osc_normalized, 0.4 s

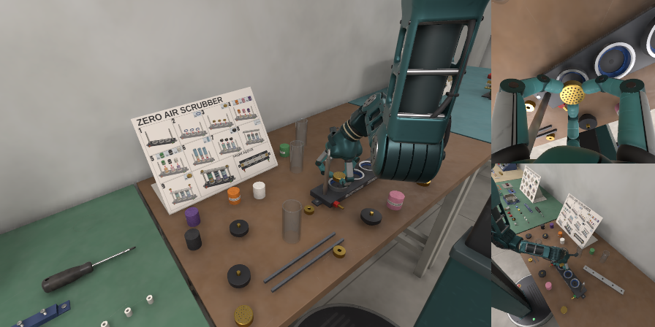R 282 -139 846, 0 0 -100, -88 -48 0, 32, tips 0 -25 136, 21 12 136, -21 12 136. Base. Camera -113 436 1336, 72 -45 -53, -57 -82 -8

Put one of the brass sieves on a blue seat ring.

[-0.001, 0.000, -0.087, 0.000, 0.000, 0.000, 0.77, 0.000, 0.000, 0.000, 0.000, 0.000, 0.000, 0.000, 0.000, 0.000, 0.000, 0.000, 0.000]
